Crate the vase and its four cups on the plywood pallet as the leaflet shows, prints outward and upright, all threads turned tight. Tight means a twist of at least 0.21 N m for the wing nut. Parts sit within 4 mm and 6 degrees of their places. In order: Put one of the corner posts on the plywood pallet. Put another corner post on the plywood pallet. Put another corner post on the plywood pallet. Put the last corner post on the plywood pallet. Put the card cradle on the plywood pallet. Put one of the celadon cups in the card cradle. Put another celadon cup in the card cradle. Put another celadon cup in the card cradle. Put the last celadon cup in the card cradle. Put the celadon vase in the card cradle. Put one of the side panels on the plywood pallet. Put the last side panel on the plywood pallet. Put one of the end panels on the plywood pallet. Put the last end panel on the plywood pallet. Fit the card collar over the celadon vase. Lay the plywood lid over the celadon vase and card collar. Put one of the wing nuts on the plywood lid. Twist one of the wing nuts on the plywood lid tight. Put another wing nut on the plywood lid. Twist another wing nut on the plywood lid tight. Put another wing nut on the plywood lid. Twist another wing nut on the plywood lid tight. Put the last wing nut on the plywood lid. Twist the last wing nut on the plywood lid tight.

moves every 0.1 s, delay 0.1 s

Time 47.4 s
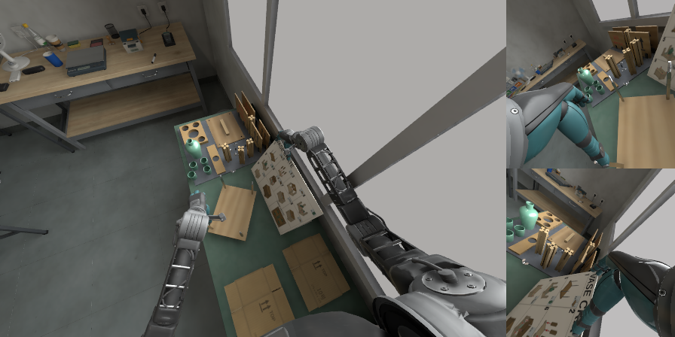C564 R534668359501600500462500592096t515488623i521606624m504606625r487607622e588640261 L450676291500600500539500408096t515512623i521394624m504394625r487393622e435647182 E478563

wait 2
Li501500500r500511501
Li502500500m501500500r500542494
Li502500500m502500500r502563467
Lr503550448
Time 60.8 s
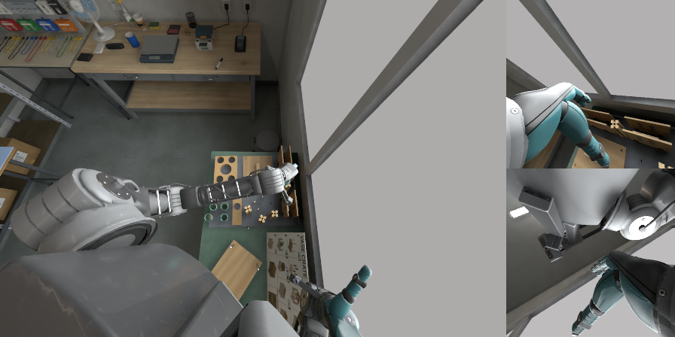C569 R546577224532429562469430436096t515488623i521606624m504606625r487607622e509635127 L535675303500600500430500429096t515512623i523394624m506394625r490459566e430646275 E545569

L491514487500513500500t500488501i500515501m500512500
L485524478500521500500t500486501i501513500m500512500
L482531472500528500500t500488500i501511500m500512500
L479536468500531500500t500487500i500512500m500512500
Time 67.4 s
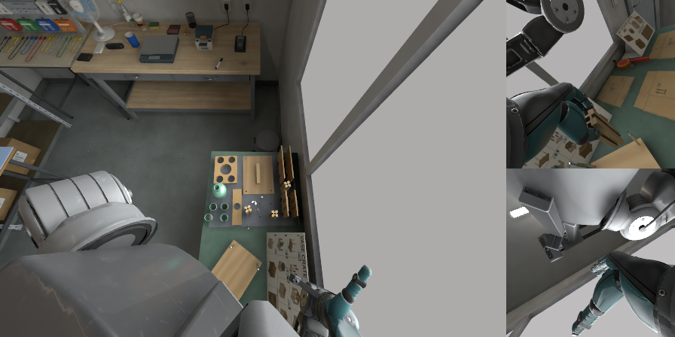C569 R546578224532429562469430436096t515488623i521606624m504606625r487607622e509635127 L475678169502600498417503556026t515473624i524433625m506432625r490457556e384627240 E545569

L495508490
hold
hold
hold
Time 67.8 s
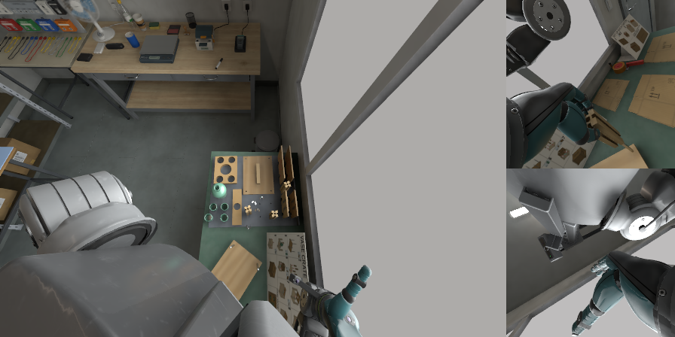C569 R546578224532429562469430436096t515488623i521606624m504606625r487607622e509635127 L473680164502600497418503557026t515473624i524433625m506432625r490457556e384627239 E545569

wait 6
L501500500
hold
hold
hold
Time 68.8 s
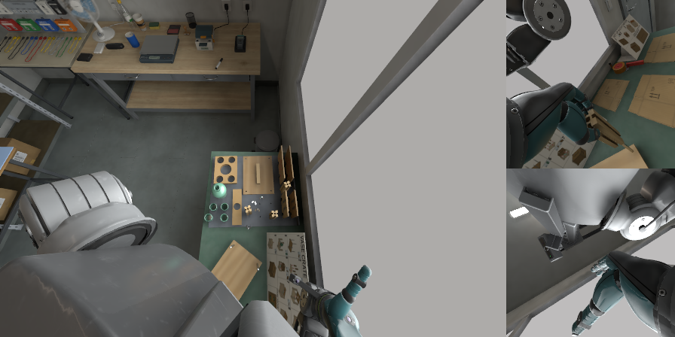C569 R546578224532429562469430436096t515488623i521606624m504606625r487607622e509635127 L473680164502600497418503557026t515473624i524433625m506432625r490457556e384627239 E545569

L500502498501499500500
L501503497502498500500
L500503497
L500503499
L500505500
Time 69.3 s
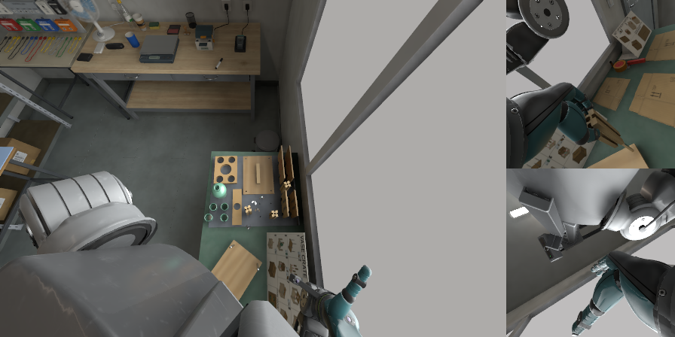C569 R546578224532429562469430436096t515488623i521606624m504606625r487607622e509635127 L473681164502600499417502555026t515473624i524433625m506432625r490457556e384627237 E545569

L500505500
L500505500
L500505500
hold
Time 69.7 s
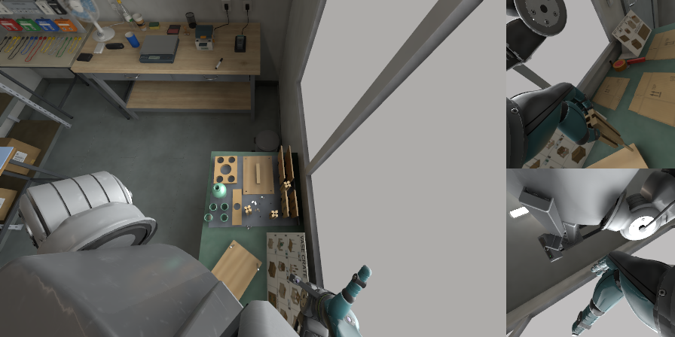C569 R546578224532429562469430436096t515488623i521606624m504606625r487607622e509635127 L473683164502600499417502556026t515473624i524433625m506432625r490457556e385627238 E545569

hold
hold
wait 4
L500511500e504505504
L500524500
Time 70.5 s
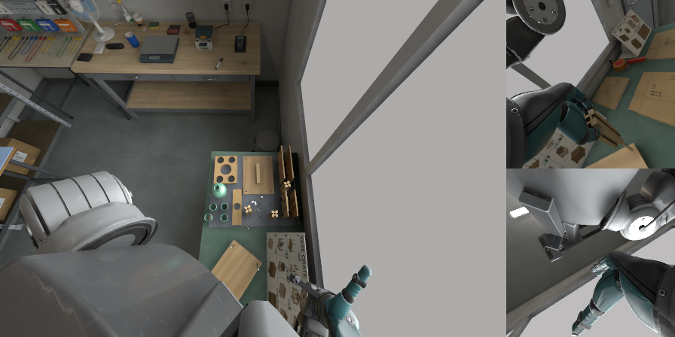C569 R546578224532429562469430436096t515488623i521606624m504606625r487607622e509635127 L473684164502600499417502556026t515473624i524433625m506432625r490457556e385628238 E545569

L500539501
L499547500
L499552500
L500551500t501482495i499509498m500509497
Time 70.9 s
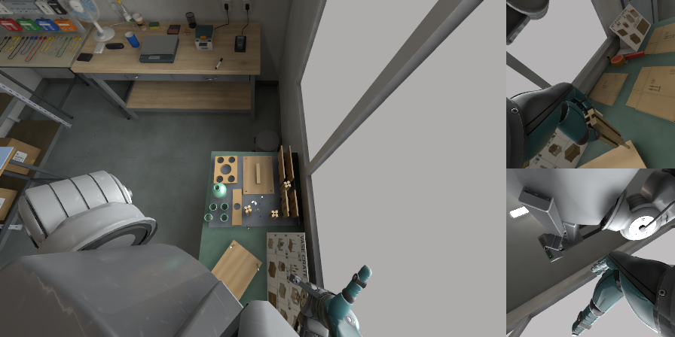C569 R546577224532429562469430436096t515488623i521606624m504606625r487607622e509635127 L473698164502600499417502556026t515473624i524433625m506432625r490457556e388631239 E545569

L500550500t501479493i498510497m500510496
L500548501t502477492i498512496m500511495
L500539500m500511496
L500527500t502478493i499511497
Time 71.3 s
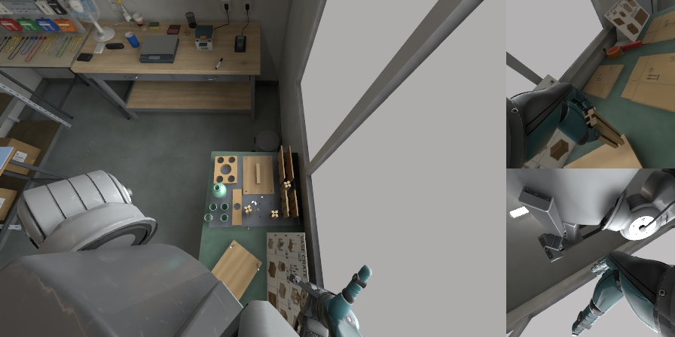C569 R546577224532429562469430436096t515488623i521606624m504606625r487607622e509635127 L473721164502600499417502556025t515473624i523433625m506433625r490457556e396635237 E545569

L500516500t502473490i499513496m499512495
L500510500t502479494i499509498m499509497
Lt501481495
L500503500t502480494
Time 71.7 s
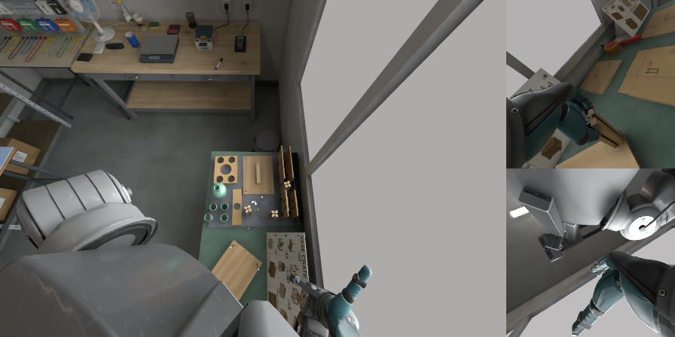C569 R546577224532429562469430436096t515488623i521606624m504606625r487607622e509634127 L473727164502600499417502556025t515473624i523433625m506433624r490457556e398636236 E545569

Lt502477493i499510497m500510496
Lt503475492i499511497m500511496
Lt503474491
Lt503473491i499512497
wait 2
Lt501486496i499506498m500506498
Lt500499500i499500500m500501500
Lt500502500i500498500m500498500
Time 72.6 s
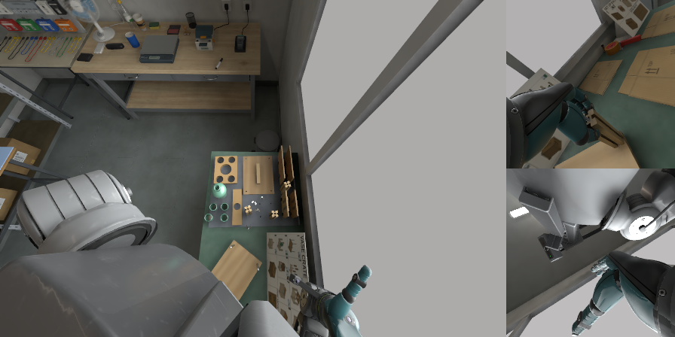C569 R546577224532429562469430436096t515488623i521606624m504606625r487607622e509635127 L473727164502600499417502555026t514474624i524434625m507433624r490457556e398636236 E545569

Lt500503500i500495500m500496500
Lt500506500i500493500m500493500r500501502
Lt501506500i500494500m500493500r500502506
Lt501503500m500497500r500503507
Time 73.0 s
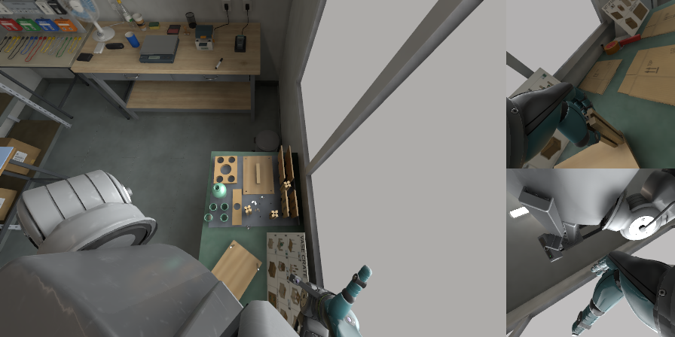C569 R546577224532429562469430436096t515488623i521606624m504606625r487607622e509635127 L473728164502600499417502556040t514481624i523427625m507426625r490458558e398636236 E545569

Lm500500501r500502506
L500495500t500494500i500504500m500510501r500501505
L500486500
L502475505500499500500t500506500i500494500m500493500e492498511
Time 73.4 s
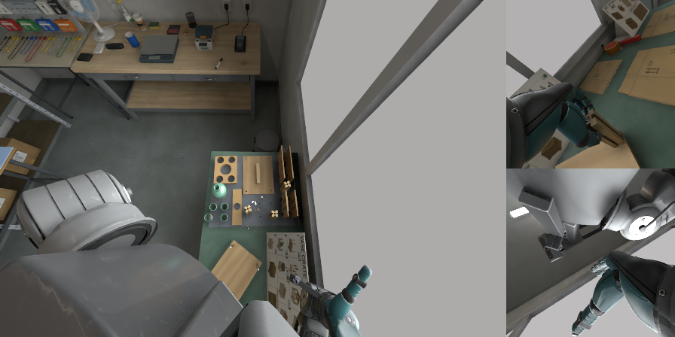C569 R546577224532429562469430436096t515488623i521606624m504606625r487607622e509635127 L473725164502600499417502556032t515477624i524429625m507432626r490460566e397636236 E545569

L507466515500497500500
L515468530500495500500t500508500m499489499
L522479543500493501500t500503500i500498500m499497499
L528490554500492501500
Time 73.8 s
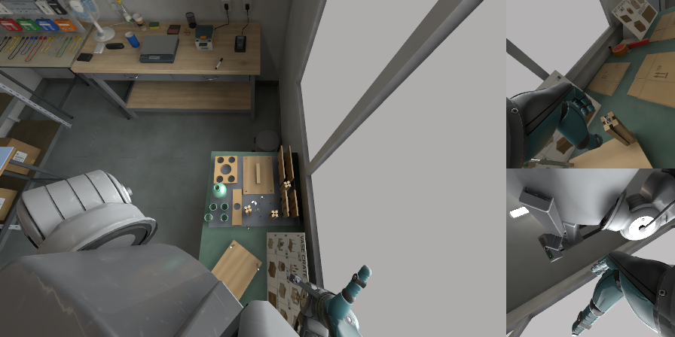C569 R546578224532429562469430436096t515488623i521606624m504606625r487607622e509635127 L478714175502600499413502550051t515486624i524421625m506420625r490460566e393635245 E545569

L530494557500491500500
L529496558501491500500
L529498557501491500500
L530499557500491500500
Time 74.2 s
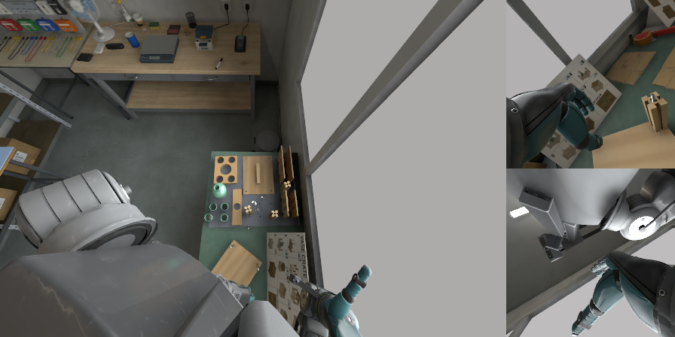C569 R546578224532429562469430436096t515488623i521606624m504606625r487607622e509635127 L489712195501600500408501540051t515486624i524421625m506421625r490460566e394637253 E545569

L530500557500491500500
L530501557500491500500
L529502557500491500500e515505526
L529502557500491501500e516505525
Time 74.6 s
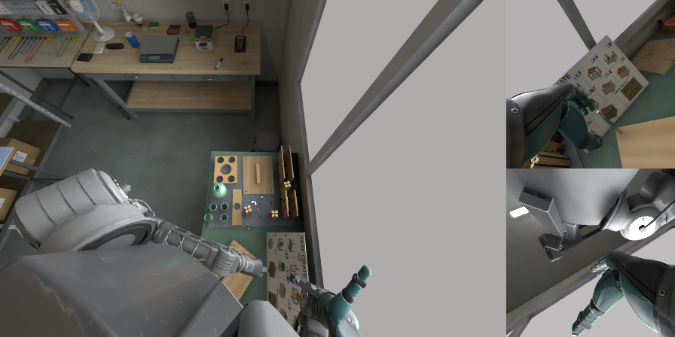C569 R546578224532429562469430436096t515488623i521606624m504606625r487607622e509634127 L502712222501600499404501526051t515486624i524421625m506421625r490460566e400640266 E545569

L529503557501491501500e517505523
L529504556500491500500e518504521
L529505556500491500500e518503521
L529506557500491500500e520503519
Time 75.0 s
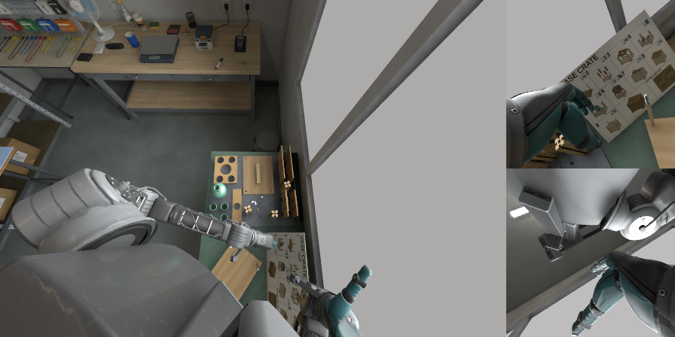C569 R546577224532429562469430436096t515488623i521606624m504606625r487607622e509635127 L513714242501600499401501515051t515486624i524421625m506421625r490460566e405641273 E545569

L529507557500491500500e522503518
L528510554500491500500e523502516
L526512549501492500500e524502514
L520514537501494500500
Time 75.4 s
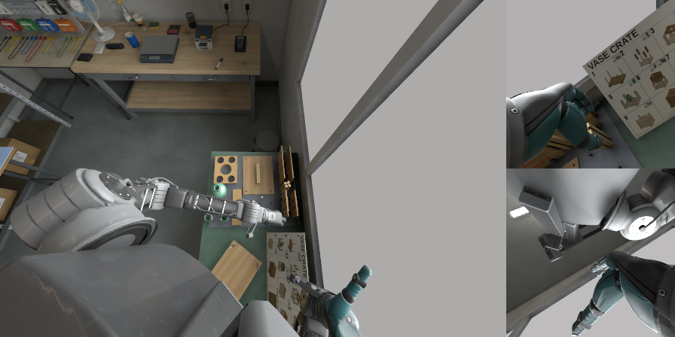C569 R546577224532429562469430436096t515488623i521606624m504606625r487607622e509634127 L526718267500600500400500501051t515486624i524421625m506421625r490460566e417642282 E545569

L511514522500496500500
L504511510
L501506503
hold
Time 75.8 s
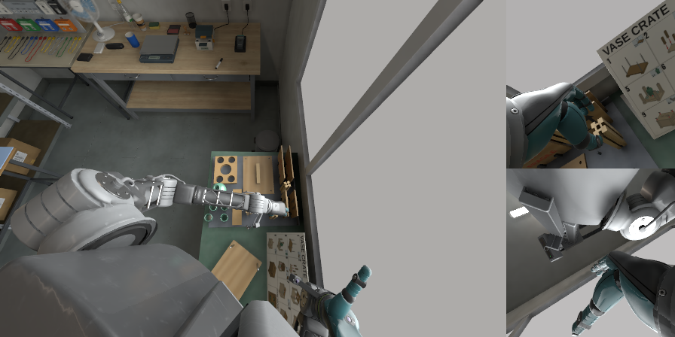C569 R546578224532429562469430436096t515488623i521606624m504606625r487607622e509635127 L529722274500600500400500498051t515486624i524421625m506421625r490460566e421643284 E545569

hold
hold
L500500500
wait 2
L501507501
L502515501500499500500
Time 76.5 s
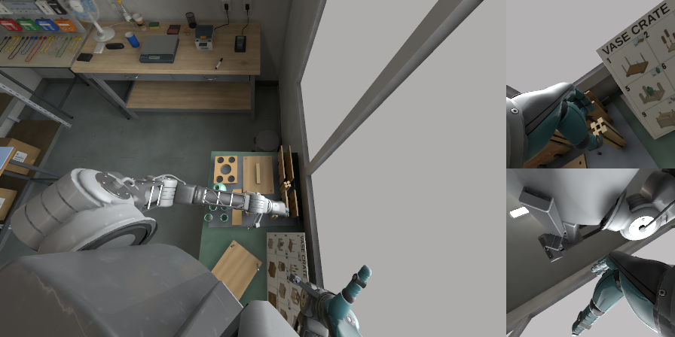C569 R546578224532429562469430436096t515488623i521606624m504606625r487607622e509635127 L529723274500600500400500498051t515486624i524421625m506421625r490460566e421643283 E545569

L502520501
L501520501
L500517501
L500514501
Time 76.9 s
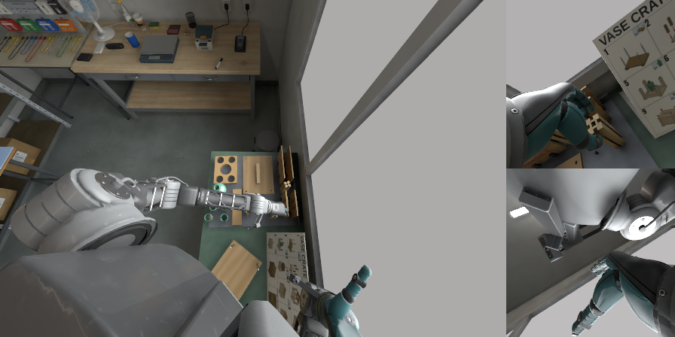C569 R546578224532429562469430436096t515488623i521606624m504606625r487607622e509635127 L530730274500600500400500497051t515486624i524421625m506421625r490460566e424644281 E545569

L500508500
hold
hold
Lt500493500i500506500m500505500
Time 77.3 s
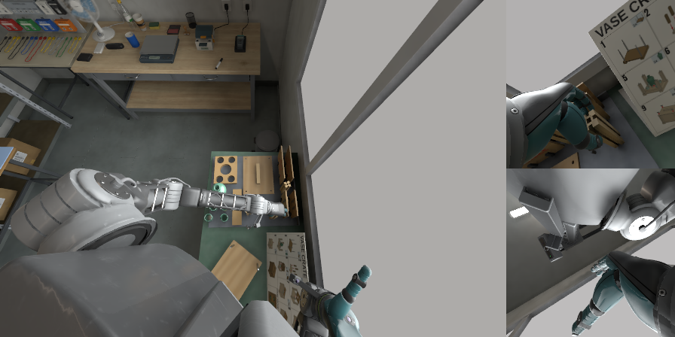C569 R546578224532429562469430436096t515488623i521606624m504606625r487607622e509635127 L530733274500600500400500497051t515486624i524421625m506421625r490460566e425644281 E545569

Lt500487500i500512500m500511500
Lt500488500i500512500m500511500
Lt500497500i500502500m500501500
Lt501484496i499507498m500506498r500499498
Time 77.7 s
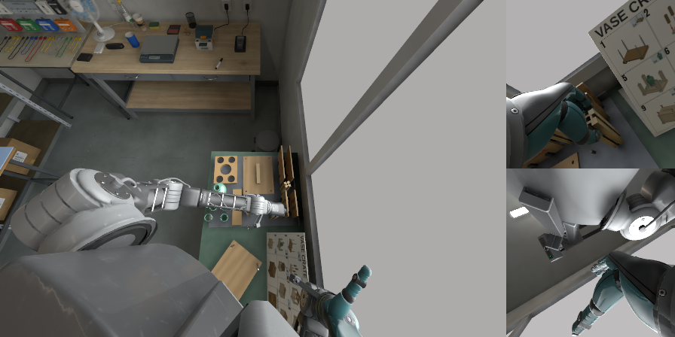C569 R546578224532429562469430436096t515488623i521606624m504606625r487607622e509635127 L530733274500600500400500497030t515475624i524431625m506431625r490460566e425644281 E545569

Lt503468488i498515495m500514494r500500497
Lt505458480i497523492m499521491r500500497
Lt505461481r500500497
Lt505461481i498523492m499521491r500500497
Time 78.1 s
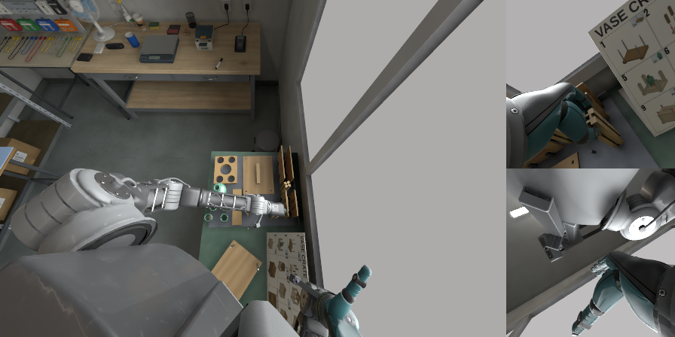C569 R546578224532429562469430436096t515488623i521606624m504606625r487607622e509635127 L530733274500600500400500497024t515471623i523432625m505431624r490460563e425644281 E545569

Lt505462482m500520492r500500497
Lt504466484i498521493m501518493r500499497
L500498500t503471488i498516495m501515495r500499497
L500491500t502475491i498514497m500513496r500499497
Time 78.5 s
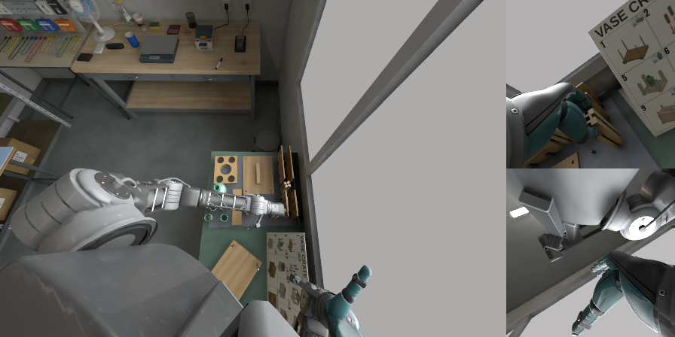C569 R546578224532429562469430436096t515488623i521606624m504606625r487607622e509635127 L530733274500600500400500497025t515471624i524432625m506432624r490459559e425644281 E545569

L499482499500501500500t502477492i498513497m500512496
L493469494500505500500t501480493i498512496m500511496r500499498
L485459487500510500500t501482495i499510497m500510497
L474459476500517500500t501484495m499508497r500499499
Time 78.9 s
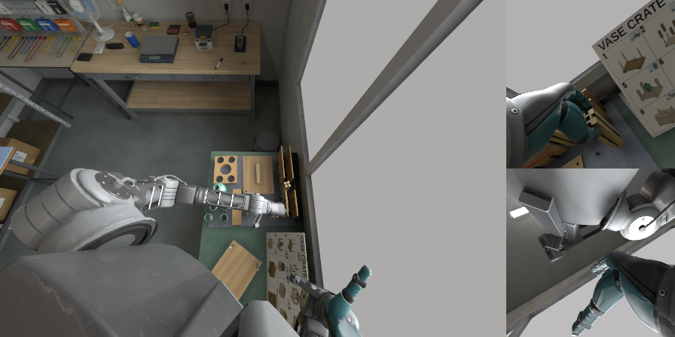C569 R546578224532429562469430436096t515488623i521606624m504606625r487607622e509635127 L527721272500600500400500504026t515472624i523432625m507432625r490458556e419642285 E545569

L467465467500523500500t502482495m499509497
L461470462500527500500t502479493i499511497m500510496
L460472461499529500500t503474491i498513496m500512495
L459474461499530500500t503472490i498514496m500513495
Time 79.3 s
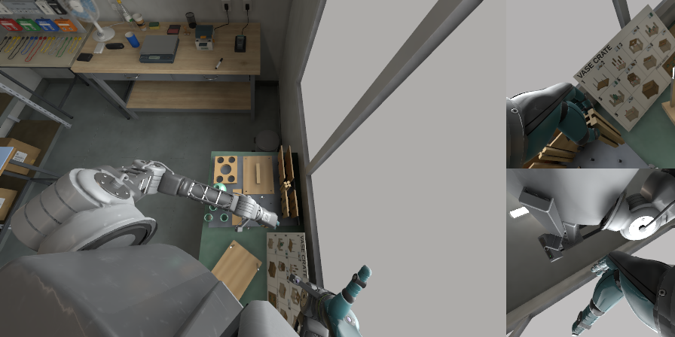C569 R546578224532429562469430436096t515488623i521606624m504606625r487607622e509635127 L512708257501600500408501539025t515473624i524433625m507432624r490457555e409633297 E545569

L459476460499530500500t503471489i498515496m499514495
L458477459499530500500t503470489
L458478459499530500500t503471489
L459478460499530500500t503472490m499513495
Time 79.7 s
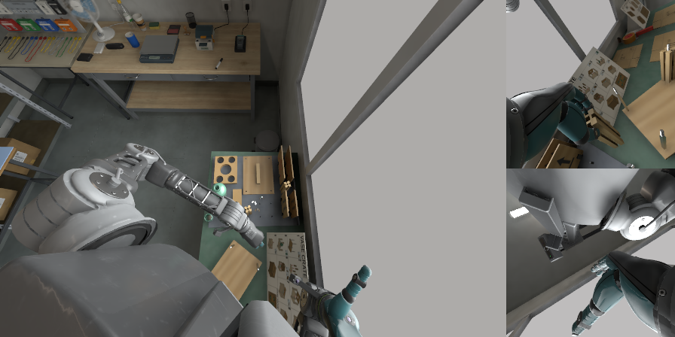C569 R546578224532429562469430436096t515488623i521606624m504606625r487607622e509635127 L495698241501600499432502573025t515472624i523433625m506432625r490457555e406626305 E545569

L459479460499530501500t502475491i499513496m500512495
L458480459499530501500t502477492i499512496m500511496
L458481459499530500500t502479493i499511497m500510496
L458481458499531500500t502480494i498510497
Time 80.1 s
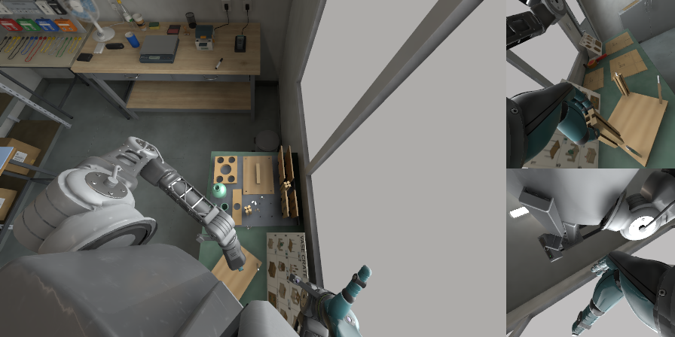C569 R546578224532429562469430436096t515488623i521606624m504606625r487607622e509635127 L478690224501600498468502595025t515473624i524433625m506432625r490457555e407625307 E545569

L458482458500531500500m499509497
L457483458500531501500
L457484458499531501500
L457484458499531501500t502478493i499511497m500510497
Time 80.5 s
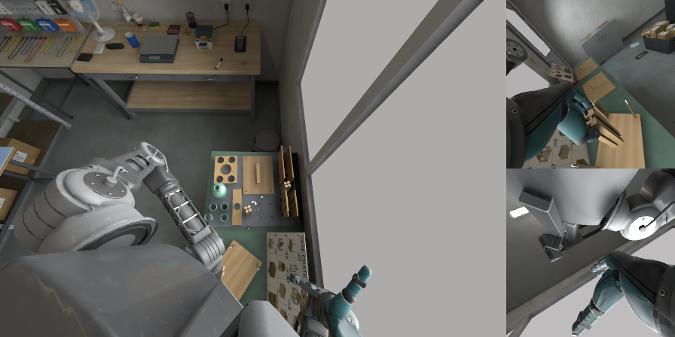C569 R546578224532428562469430436096t515488623i521606624m504606625r487607622e509635127 L460682207500600497512503599026t515473624i523433625m506432625r490457555e413630303 E545569

L457486458499531501500t502476492i499512497m500511496
L460490460499529501500t502475491i499513496
L465495465500525501500
L476502476500517500500
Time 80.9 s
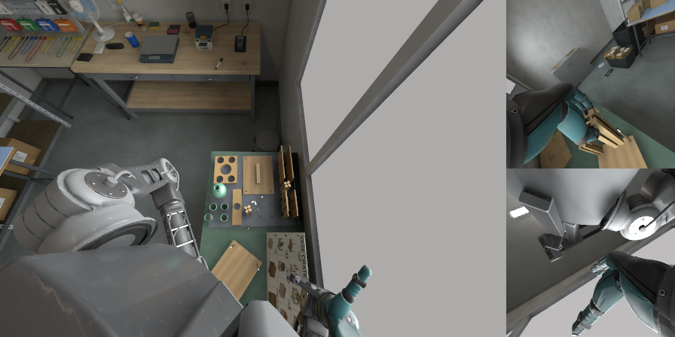C569 R546577224532428562469430436096t515488623i521606624m504606625r487607622e509635127 L444678191498600497550503587025t515472624i524433625m506432625r490457555e422640292 E545569

L487508487500509500500
L495507496500504501500
Lt503476492i498512497
hold
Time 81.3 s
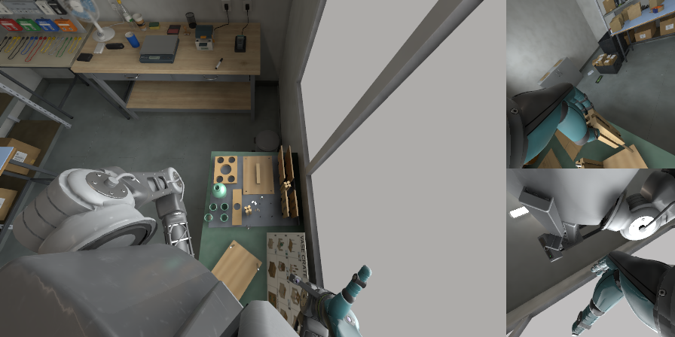C569 R546578224532429562469430436096t515488623i521606624m504606625r487607622e509635127 L440680187497600497558504582025t515472624i524433625m506432625r490457555e425642288 E545569

Lt502477493
Lt502478493
hold
Lt502480494i499511497m500510497
Li499510497
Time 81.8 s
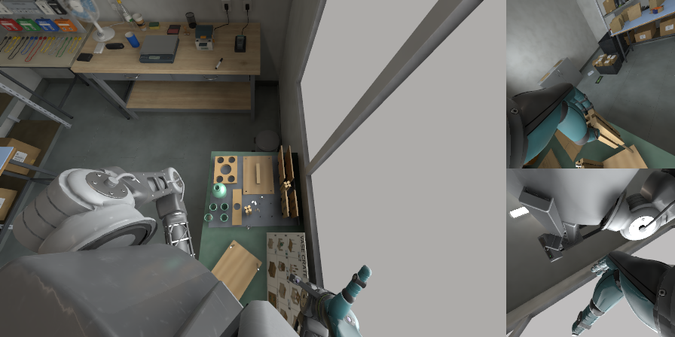C569 R546578224532429562469430436096t515488623i521606624m504606625r487607622e509635127 L440680187497600497557504582026t515473624i523433625m506432625r490457555e424642289 E545569

hold
L500500500t502481494m499509496
Lt502480494
L501501499500498500500t502479493m499510496
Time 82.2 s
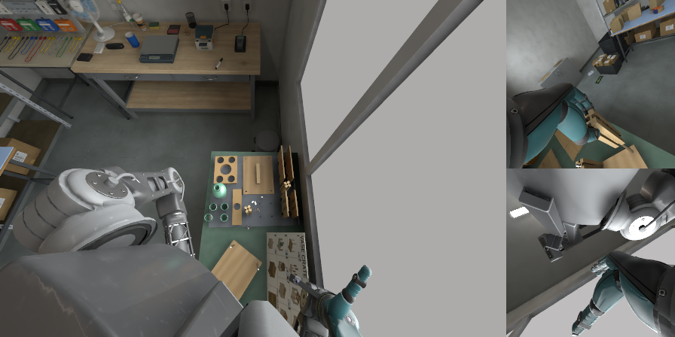C569 R546578224532429562469430436096t515488623i521606624m504606625r487607622e509635127 L440680187497600497557504582026t515473624i523433625m506432624r490457555e424642289 E545569

L501502499501497500500t502476492i499512497m500511496
L500503499t502475491i499513496
L500503499t502474491m500512495
L500504500
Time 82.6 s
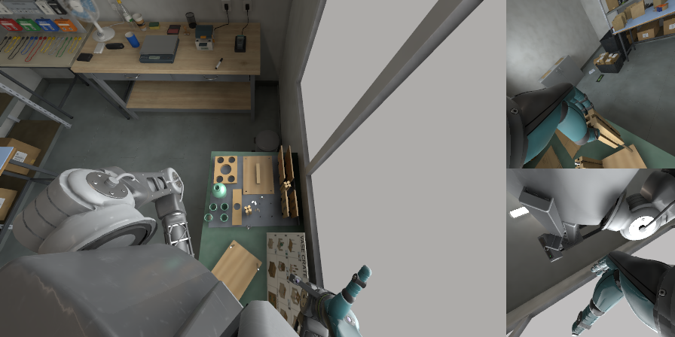C569 R546578224532429562469430436096t515488623i521606624m504606625r487607622e509635127 L440681187497600498555503583025t515473624i524433625m506432624r490457555e424642288 E545569

L500505500
L500506500
L500505500t502476492i498512497m499511496
hold
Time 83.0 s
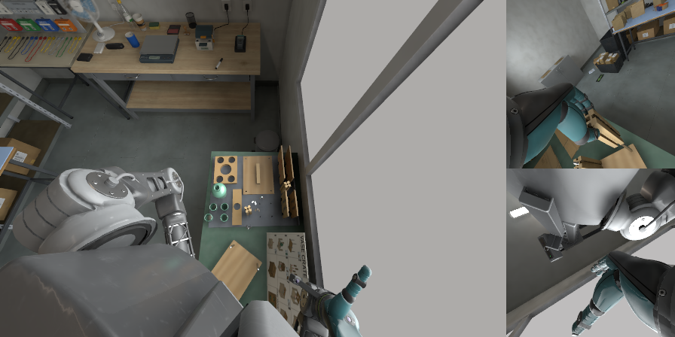C569 R546578224532429562469430436096t515488623i521606624m504606625r487607622e509635127 L440683187497600498555503583025t515473624i524433625m506432624r490457555e424641288 E545569

L500501500t502477492i498511497
hold
Lt502478493m500510497
hold
